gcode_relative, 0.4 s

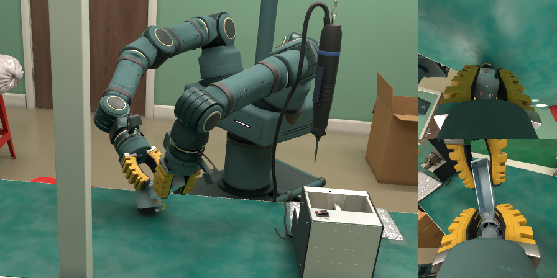R 676 304 80, 4 88 -48, 100 -6 -2, 27. L 683 381 95, 0 -32 -95, 99 -16 5, 27. Camera 1327 1143 615, -64 -67 -38, -74 67 7

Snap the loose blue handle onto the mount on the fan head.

T1 G91 G1 X-0.5 Y-0.2 Z4.7 A0.0 B0.0 C0.0 S18.1
T2 G91 G1 X0.2 Y-1.8 Z-1.3 A0.0 B0.0 C0.0 S18.3
